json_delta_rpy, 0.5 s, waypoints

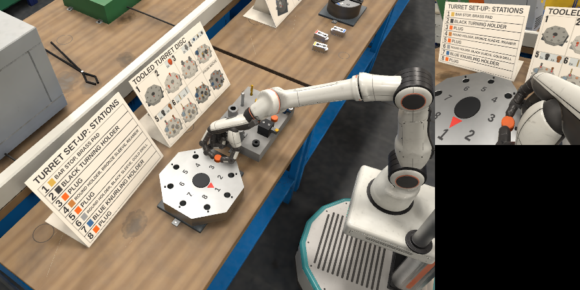R 677 216 63, 1 52 -85, 100 -5 -2, 11, tips 26 42 154, 26 85 156, 9 64 89, -14 61 80, -31 59 72. Base. Camera 329 1000 1223, 25 -57 -78, -92 -40 -1

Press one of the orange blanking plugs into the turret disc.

{"arm": {"position": {"x": -1.0, "y": 0.4, "z": 4.0}, "rotation": {"roll": -0.1, "pitch": 0.3, "yaw": 0.0}, "grip": 0.00, "thumb": {"thumb_x": -0.3, "thumb_y": 10.6, "thumb_z": -2.8}, "index": {"index_x": 1.6, "index_y": -10.2, "index_z": -4.5}, "middle": {"middle_x": 0.0, "middle_y": 0.0, "middle_z": -0.1}, "ring": {"ring_x": -0.4, "ring_y": -0.3, "ring_z": 0.1}, "little": {"little_x": 1.0, "little_y": -0.9, "little_z": 1.5}}, "base": {"forward": -0.2, "left": -0.2, "turn_left": 0.0}}
